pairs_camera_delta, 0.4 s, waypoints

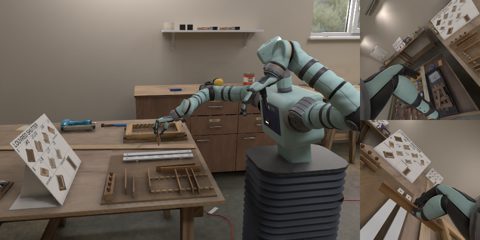R -112 75 1587, -31 93 19, -95 -30 -12, 1, tips 13 32 104, 21 44 106, 6 46 104. L 243 -32 978, 1 96 28, 89 -14 44, 81, tips 13 10 103, 18 -89 104, 3 -90 105. Base. Camera 1441, 0 -96 -28

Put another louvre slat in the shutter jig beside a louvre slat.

R: position x=-26 y=-43 z=+150 rotation rx=-2.0 ry=-0.5 rz=+9.6 grip=-1 thumb thumb_x=+3 thumb_y=+13 thumb_z=-5 index index_x=-3 index_y=-7 index_z=-3 middle middle_x=-1 middle_y=-5 middle_z=-2 | L: position x=+0 y=+0 z=+1 rotation rx=-0.1 ry=+0.0 rz=+0.0 | base forward=+0 left=+0 turn_left=+0.0
